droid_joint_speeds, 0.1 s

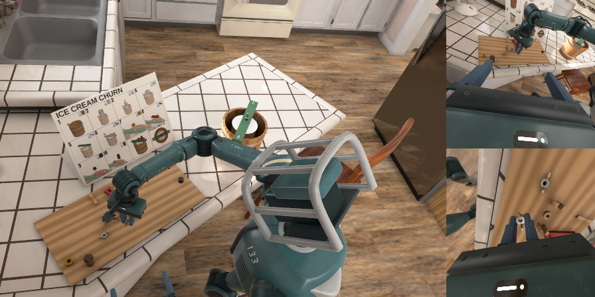R joints 75 27 -79 86 -103 91 -29, 505 -97 77, 1 4 -100, 100 -6 1, 17. L joints 20 44 13 141 -87 83 1, 357 166 298, 44 -78 -45, -84 -53 10, 110. Torso joints 390. Base. Camera 227 438 1150, 3 -66 -75, -97 -21 15

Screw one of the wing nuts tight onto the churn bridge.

[-0.10, 0.85, 0.25, 0.90, 0.24, -0.04, 0.19, 1.00, -0.01, 0.00, 0.02, 0.00, 0.01, 0.00, -0.01, 0.00, 0.000, 0.000, 0.000, 0.00]
